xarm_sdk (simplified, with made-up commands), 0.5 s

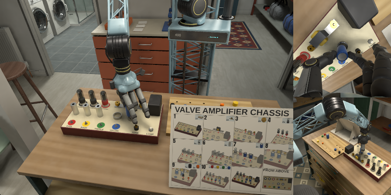R 740 -168 128, 3 4 -100, 58 81 5, 28, tips 0 -27 175, 30 99 175, 0 24 177, -30 95 176. Base. Camera 1363 160 708, -74 -29 -61, -33 94 -5
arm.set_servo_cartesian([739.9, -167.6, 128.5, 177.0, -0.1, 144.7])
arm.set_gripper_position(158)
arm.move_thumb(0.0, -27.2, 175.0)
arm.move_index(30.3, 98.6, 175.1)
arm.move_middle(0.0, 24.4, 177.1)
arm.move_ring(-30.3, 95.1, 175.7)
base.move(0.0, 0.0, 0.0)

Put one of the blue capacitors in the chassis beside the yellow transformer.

arm.set_servo_cartesian([740.2, -163.3, 121.0, 177.4, -0.1, 144.7])
arm.set_gripper_position(75)
arm.move_thumb(0.0, -9.5, 168.8)
arm.move_index(30.3, 98.7, 175.1)
arm.move_middle(0.0, -2.7, 166.2)
arm.move_ring(-30.3, 94.7, 175.9)
base.move(-0.1, 0.0, 0.0)
